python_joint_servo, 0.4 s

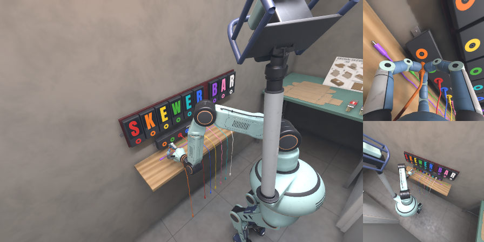R joints -44 59 110 45 -85 51, 515 306 876, 100 -1 -9, 4 -86 51, 6, tips 0 -13 132, 9 4 132, -9 5 132. Torso joints 271. Base. Camera -244 711 1661, 68 -47 -56, -62 -78 -10
arm.servo_j([-0.768, 1.035, 1.918, 0.780, -1.490, 0.899])
arm.gripper.move(0.006)
arm.move_thumb(0.000, -0.013, 0.132)
arm.move_index(0.009, 0.004, 0.132)
arm.move_middle(-0.009, 0.005, 0.132)
torso.move(0.271)
base.move(0.000, 0.000, 0.000)

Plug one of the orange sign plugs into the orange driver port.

arm.servo_j([-0.732, 1.086, 1.829, 0.749, -1.486, 0.895])
arm.gripper.move(0.019)
arm.move_thumb(-0.001, 0.011, 0.109)
arm.move_index(-0.018, -0.011, 0.102)
arm.move_middle(0.019, -0.013, 0.095)
